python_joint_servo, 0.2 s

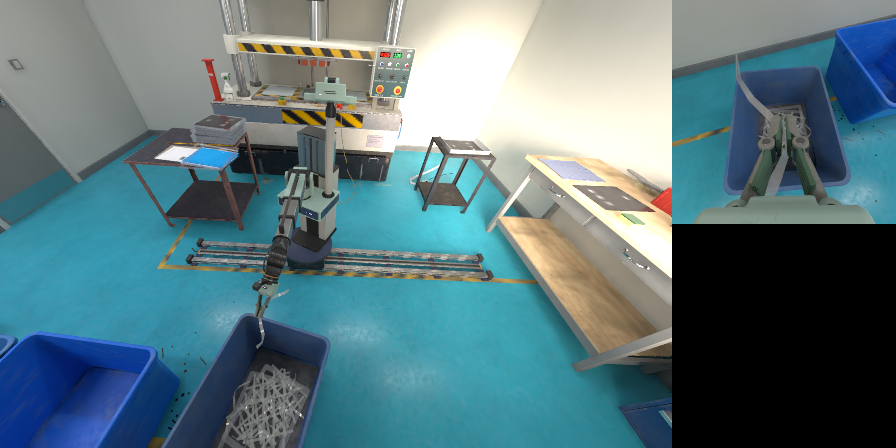R joints -28 94 136 117 -20 -46 -154, 855 364 841, 78 13 -62, 17 -99 0, 4. Torso joints 439. Base. Camera 1084 792 1744, -65 -32 -69, -48 88 5
arm.servo_j([-0.489, 1.644, 0.136, 0.117, -0.357, -0.794, -2.686])
arm.gripper.move(0.004)
torso.move(0.439)
base.move(0.000, 0.000, 0.000)

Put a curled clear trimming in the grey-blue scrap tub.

arm.servo_j([-0.489, 1.642, 0.136, 0.117, -0.357, -0.793, -2.685])
arm.gripper.move(0.000)
torso.move(0.414)
